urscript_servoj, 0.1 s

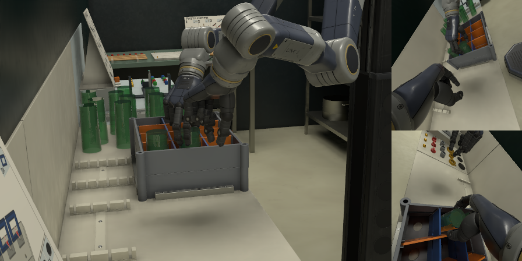R joints -28 45 -33 54 26 -57 -7, 480 229 132, 1 0 -100, 50 87 0, 60, tips 15 9 124, 24 84 125, 6 84 126, -10 40 63, -22 39 56. L joints 53 49 -16 56 51 -109 -93, 465 456 192, 0 0 -100, -42 91 0, 5, tips 15 -32 124, 16 -61 125, 6 -43 74, -10 -40 66, -21 -39 60. Torso joints 722. Base. Camera 653 1382 475, -15 -95 -27, -99 17 -3
servoj([-0.4913, 0.7928, -0.5705, 0.9428, 0.4590, -0.9947, -0.1249]) # right
rq_move(96) # right
set_thumb([0.015, 0.009, 0.124]) # right
set_index([0.024, 0.084, 0.125]) # right
set_middle([0.006, 0.084, 0.126]) # right
set_ring([-0.010, 0.040, 0.063]) # right
set_little([-0.022, 0.039, 0.056]) # right
servoj([0.9307, 0.8528, -0.2843, 0.9819, 0.8880, -1.9091, -1.6272]) # left
rq_move(241) # left
set_thumb([0.015, -0.032, 0.124]) # left
set_index([0.016, -0.061, 0.125]) # left
set_middle([0.006, -0.043, 0.074]) # left
set_ring([-0.010, -0.040, 0.066]) # left
set_little([-0.021, -0.039, 0.060]) # left
set_torso([0.722])
set_base([0.000, 0.000, 0.0000])

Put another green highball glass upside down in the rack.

rq_move(95) # right
set_thumb([0.015, 0.008, 0.124]) # right
set_middle([0.006, 0.085, 0.126]) # right
set_ring([-0.010, 0.040, 0.066]) # right
set_little([-0.022, 0.040, 0.058]) # right
set_index([0.015, -0.060, 0.125]) # left
set_middle([0.007, -0.043, 0.073]) # left
set_little([-0.021, -0.039, 0.059]) # left
